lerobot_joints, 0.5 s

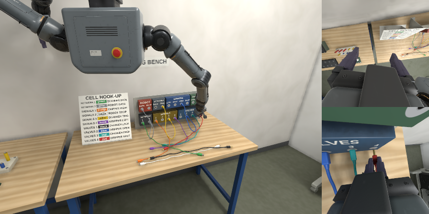R joints 17 49 -48 49 -7 -6 32, 506 -589 84, 62 -16 -77, 31 -85 42, 13. L joints 38 137 -12 135 -77 47 123, 243 438 685, 10 -1 -99, 2 -100 2, 94. Torso joints 702. Base. Camera -850 -263 714, 93 2 -38, 2 -100 0
{"right_j1.pos": 17.2, "right_j2.pos": 48.7, "right_j3.pos": -47.7, "right_j4.pos": 48.7, "right_j5.pos": -7.3, "right_j6.pos": -5.8, "right_j7.pos": 32.1, "right_grip.pos": 13, "left_j1.pos": 37.9, "left_j2.pos": 136.8, "left_j3.pos": -11.6, "left_j4.pos": 134.9, "left_j5.pos": -76.7, "left_j6.pos": 47.0, "left_j7.pos": 123.3, "left_grip.pos": 100, "t1.pos": 702.1, "forward.pos": 0.0, "left.pos": 0.0, "turn_left.pos": 0.0}

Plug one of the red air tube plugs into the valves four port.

{"right_j1.pos": 19.6, "right_j2.pos": 46.9, "right_j3.pos": -48.1, "right_j4.pos": 46.1, "right_j5.pos": -8.3, "right_j6.pos": -5.8, "right_j7.pos": 31.2, "right_grip.pos": 0, "left_j1.pos": 37.8, "left_j2.pos": 136.8, "left_j3.pos": -11.5, "left_j4.pos": 134.8, "left_j5.pos": -76.7, "left_j6.pos": 47.0, "left_j7.pos": 123.3, "left_grip.pos": 100, "t1.pos": 702.0, "forward.pos": 0.1, "left.pos": 0.0, "turn_left.pos": 0.0}
